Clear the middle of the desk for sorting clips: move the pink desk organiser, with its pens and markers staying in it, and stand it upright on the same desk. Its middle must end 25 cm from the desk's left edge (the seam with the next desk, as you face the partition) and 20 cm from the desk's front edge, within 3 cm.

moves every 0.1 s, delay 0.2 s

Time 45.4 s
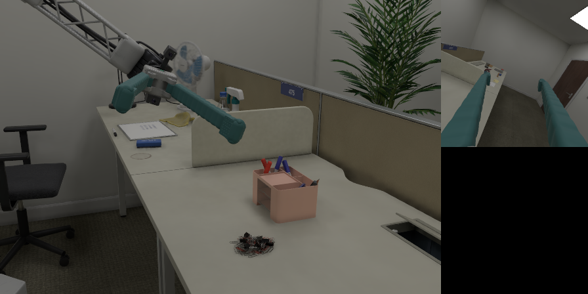C517 R484547448529507405411466471190e351468519

hold
R503502505501500500500
R508506514502500500500
R515510525503500499500
R520515534505500499500
R523517540506500499500
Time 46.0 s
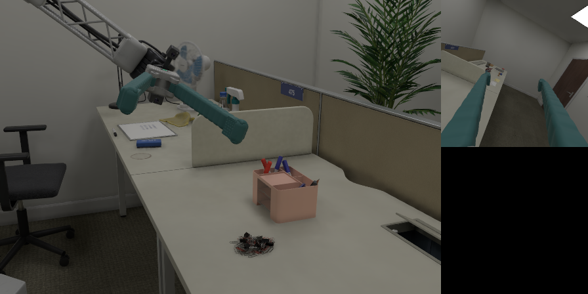C517 R486549452529509405411467470190e352469520

R524518543508499499500
R525519544509499499500
R525518544510499498500
R526520544511499498500
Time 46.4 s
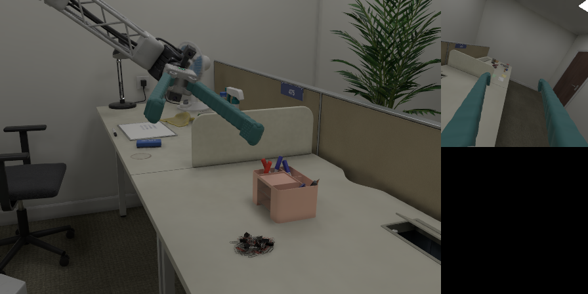C517 R496556469529518406410471467190e361472527

R526519544511498498500
R526519544511498498500
R525519544512498498500
R525520543513498498500
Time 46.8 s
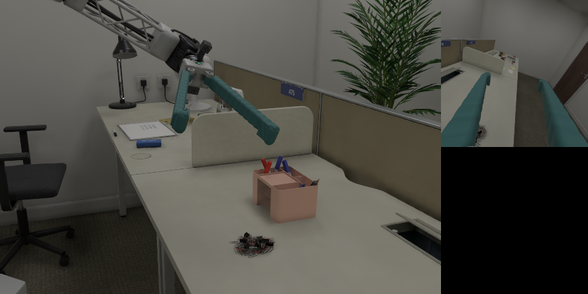C517 R507564488530531410410478463190e368476534

R525519544513498498500
R526520544512498498500
R526520544512499497500
R525520544512499497500
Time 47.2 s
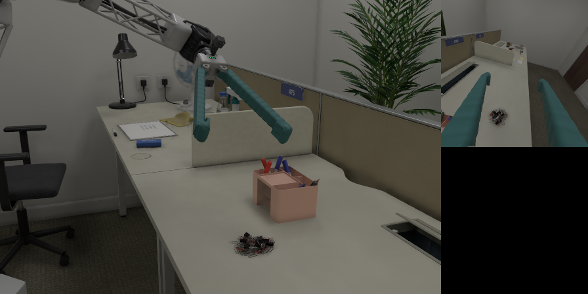C517 R517572506531545417410487459190e375479540

R525521544512498497500
R525520544512498498500
R525521543512498498500
R525521543511498498500
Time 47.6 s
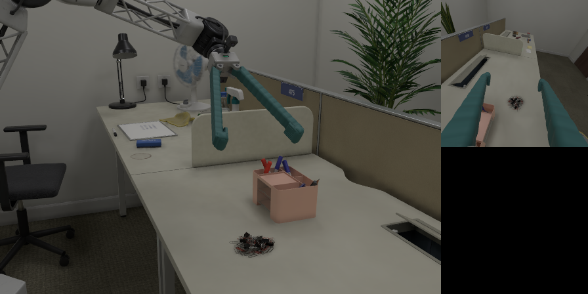C517 R527581525533557425409497458190e382484546

R525522543510498498500
R525523543510498498500
R525523542509499498500
R523522540507499498500
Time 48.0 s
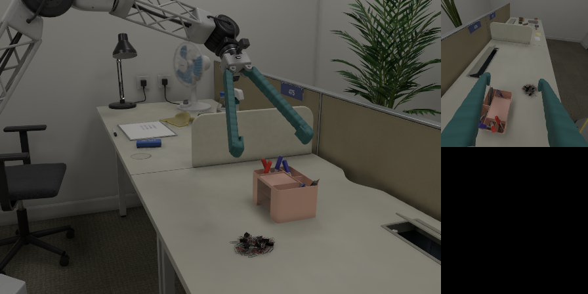C517 R538590544535567435410505457190e390489552

R521524537505499498500
R516521528
R511518518502499499500
R506512510
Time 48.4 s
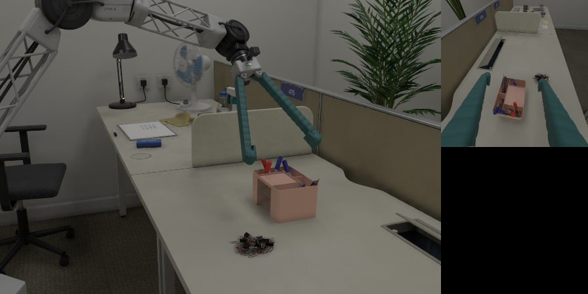C517 R547600560536572441410511458190e398497559

R502504504
hold
hold
hold
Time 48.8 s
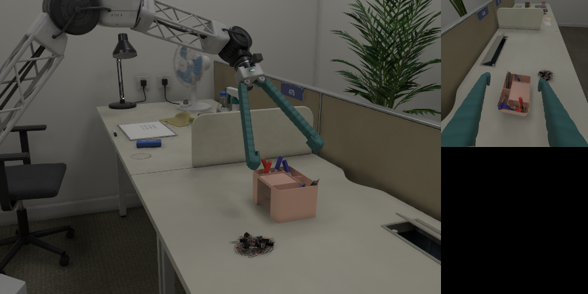C517 R549604564537572441410511457190e402501562

hold
R500511497500499500492
R501523494
R501534492
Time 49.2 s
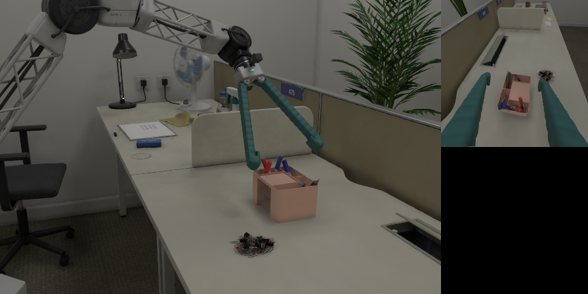C517 R549604564537572442411512457190e401500562

R501539494500499500500
R500539496
R499534498
R499525498
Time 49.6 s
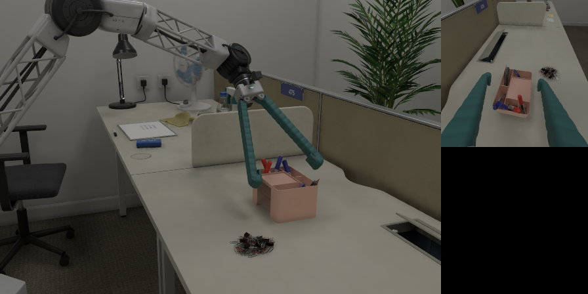C517 R550619561538572442411511456182e403502562

R500518499
R500509500
hold
hold
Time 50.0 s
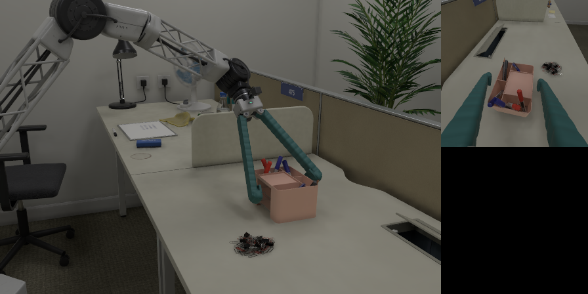C517 R550629561538572442411512456182e406504563

hold
R500500499501500500460
R500500499501500500460
R499499500500500500460
